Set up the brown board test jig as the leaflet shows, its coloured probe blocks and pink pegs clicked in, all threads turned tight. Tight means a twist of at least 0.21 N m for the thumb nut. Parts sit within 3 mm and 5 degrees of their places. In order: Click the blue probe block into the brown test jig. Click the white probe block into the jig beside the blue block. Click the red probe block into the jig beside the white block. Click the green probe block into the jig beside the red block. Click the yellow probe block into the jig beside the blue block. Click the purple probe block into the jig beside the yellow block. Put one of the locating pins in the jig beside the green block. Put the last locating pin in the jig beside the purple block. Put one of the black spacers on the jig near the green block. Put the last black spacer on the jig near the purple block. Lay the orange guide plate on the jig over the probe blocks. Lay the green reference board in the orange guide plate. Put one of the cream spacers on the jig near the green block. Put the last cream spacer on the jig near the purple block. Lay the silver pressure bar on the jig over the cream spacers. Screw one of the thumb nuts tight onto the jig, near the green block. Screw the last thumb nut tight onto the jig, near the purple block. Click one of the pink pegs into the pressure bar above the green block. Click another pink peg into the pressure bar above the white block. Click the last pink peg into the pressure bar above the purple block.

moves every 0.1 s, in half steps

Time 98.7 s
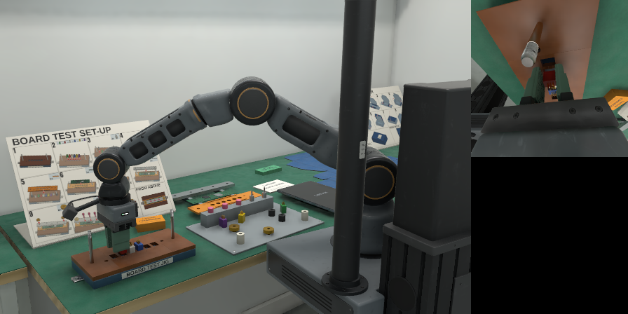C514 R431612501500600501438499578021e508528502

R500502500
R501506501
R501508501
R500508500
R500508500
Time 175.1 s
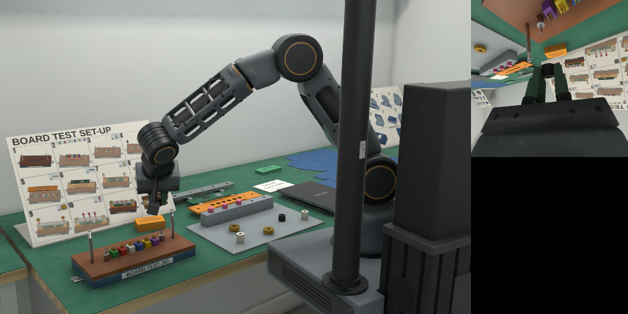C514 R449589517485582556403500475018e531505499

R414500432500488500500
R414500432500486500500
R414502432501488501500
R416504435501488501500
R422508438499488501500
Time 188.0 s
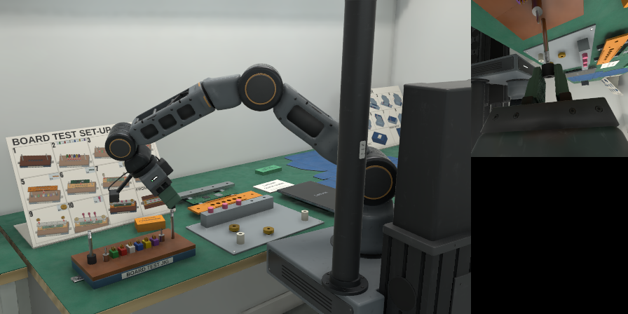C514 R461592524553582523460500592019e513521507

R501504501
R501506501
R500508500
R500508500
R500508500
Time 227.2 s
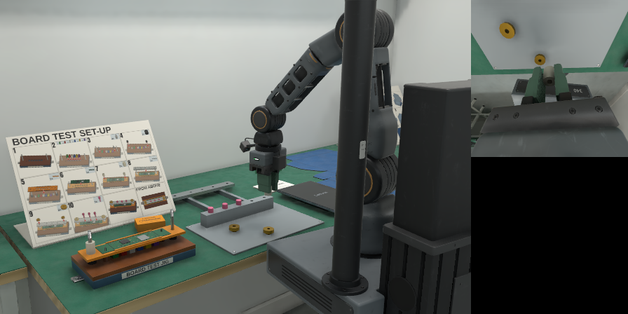C514 R519595553500600501567499575018e568492509

R402484453499482501500
R401486451499482501500
R402488453499484501500
R402490453499484501500
R404492452499484501500
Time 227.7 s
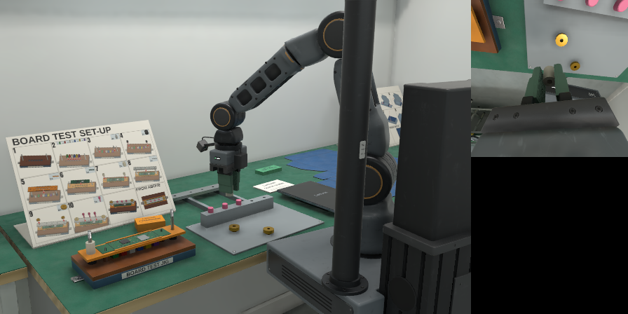C514 R493591540500600501554499584018e556494511

R401494451499484501500
R401496451499484501500
R405500453500484500500
R411504456501484501500
R429510464500488503500
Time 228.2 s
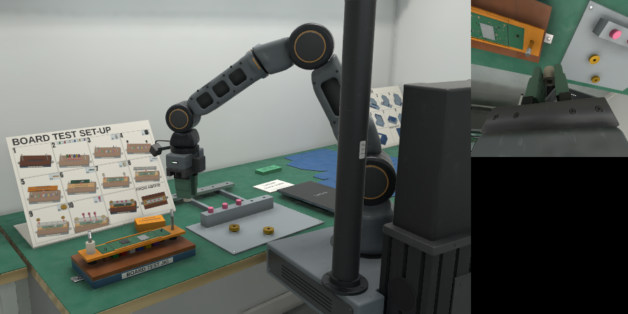C514 R467590527500600501541499591018e539500511

R451514474499492501500
R472514487
R489510496
hold
hold
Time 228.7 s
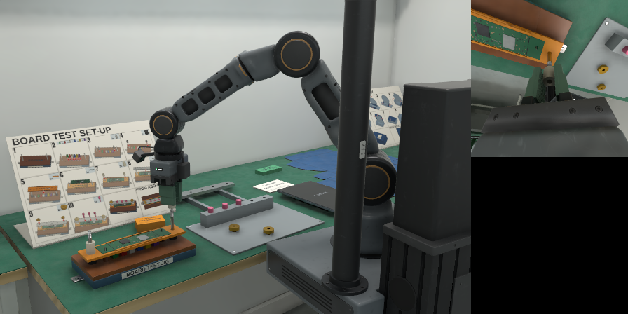C514 R460593523500600500537500593018e533504510

R500500500
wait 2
R500502500500498500500
R500504500
R501506499
R501508499
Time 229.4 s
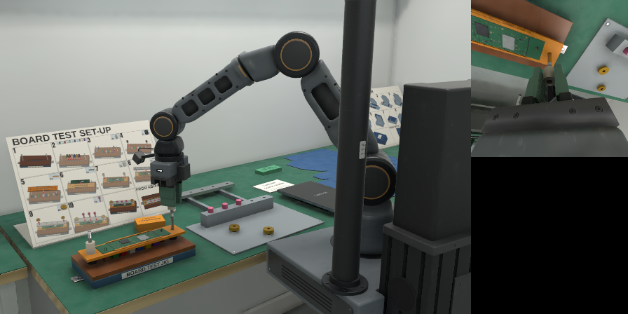C514 R460594523500600500537500593018e533504510

R500510500
R500510500
hold
R501502501
hold
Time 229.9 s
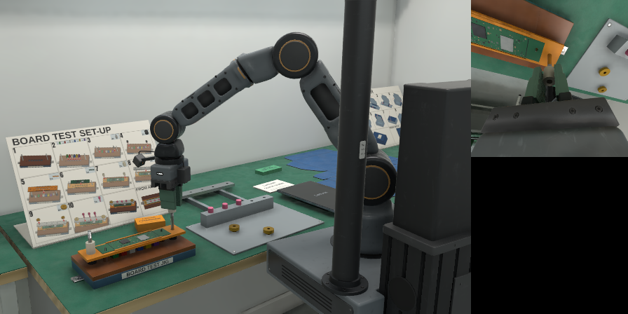C514 R460595523500600500537500593018e533504511

hold
hold
R500512500
R500524500
R500532500
R500532500
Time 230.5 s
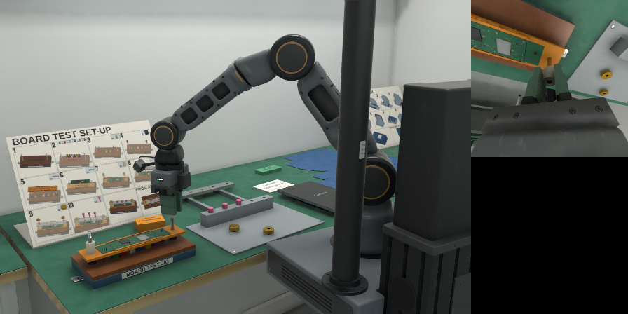C514 R460600523500600500537500593018e531506511

R500536500
R500534500
R500524500
R500512500
hold
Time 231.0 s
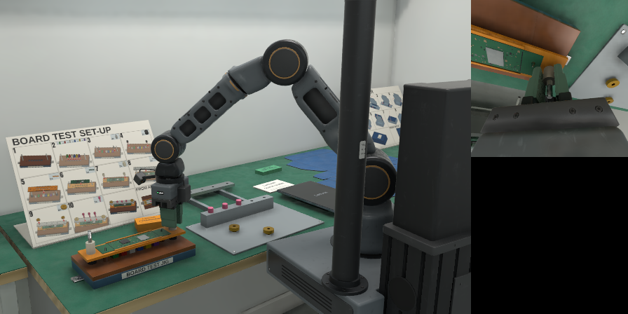C514 R460607523500600500537500593018e527508512

R500502500
hold
hold
R500500500500500500510
R500500500500500500509
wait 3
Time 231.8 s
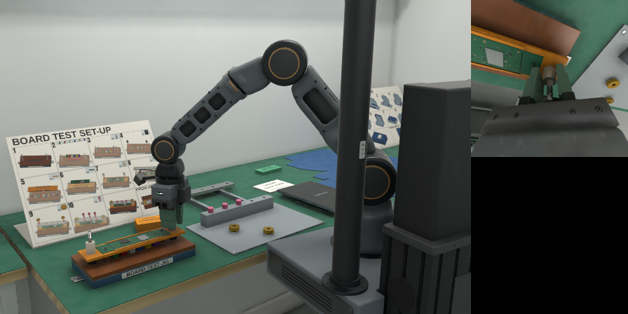C514 R460607523500600500537500593027e527508512

hold
hold
hold
R500482500
R500466500
R503452500
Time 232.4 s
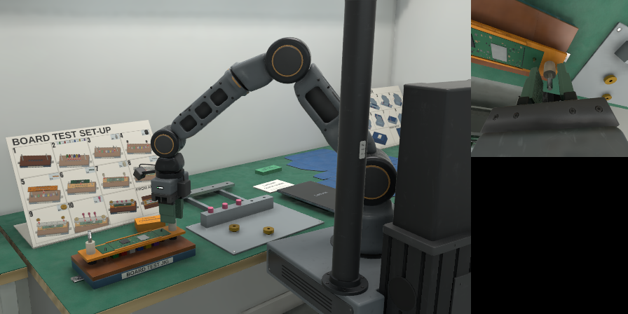C514 R460603523500600500537500593027e529507511

R501444504500498500500
R503446521500494500500
R504458544500488500500
R507474568500480500500
R509486588500474500500
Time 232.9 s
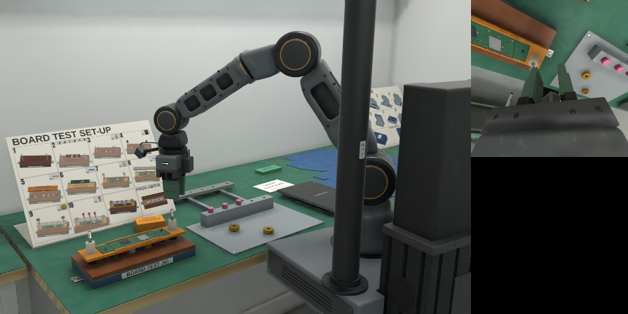C514 R461591535499600500525500597027e534504514

R510496598500470500500
R511502600500470500519
R512506599501472499500
R512508599501472499500
R511508597500470500500
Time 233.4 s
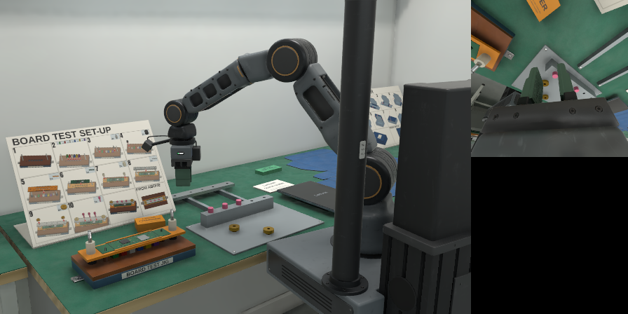C514 R464592562500600500497500600032e532508525

R511510597501470501500
R511512600501472501500
R511514597501472499500
R511516597501472499500
R511518597501470501500
